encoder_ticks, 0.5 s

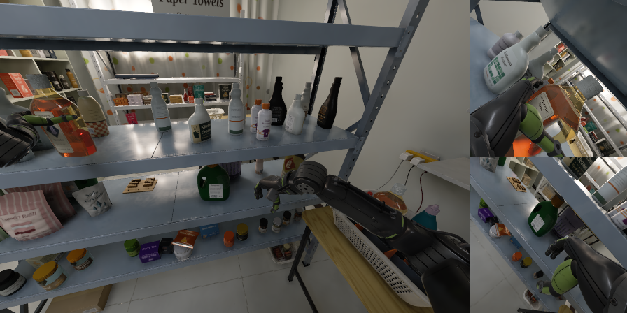R joints 58 49 -49 117 55 -77 31, 501 -168 1013, 8 2 -100, 91 41 8, 56, tips 15 11 124, 24 82 125, 6 83 125, -10 40 66, -22 39 59. L joints 78 63 -56 80 17 -41 146, 685 505 1297, 97 -25 0, -25 -97 0, 96, tips 15 35 108, 21 -127 109, 4 -128 109, -12 -129 106, -30 -124 85. Torso joints 440. Base. Head -7 30. Camera 114 -10 1434, 86 -11 -50, -12 -99 0
2704,2609,1492,3381,2672,1172,2404,56,15,11,124,24,82,125,6,83,125,-10,40,66,-22,39,59,2938,2768,1412,2959,2244,1582,3705,96,15,35,108,21,-127,109,4,-128,109,-12,-129,106,-30,-124,85,440,0,0,2048,1969,2387

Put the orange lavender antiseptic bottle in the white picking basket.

2704,2610,1492,3382,2672,1172,2404,56,15,11,124,24,82,125,6,83,125,-10,40,65,-21,39,58,2941,2753,1414,2941,2238,1584,3701,96,15,35,108,21,-128,109,4,-128,110,-12,-129,106,-30,-124,85,440,0,0,2048,1969,2387
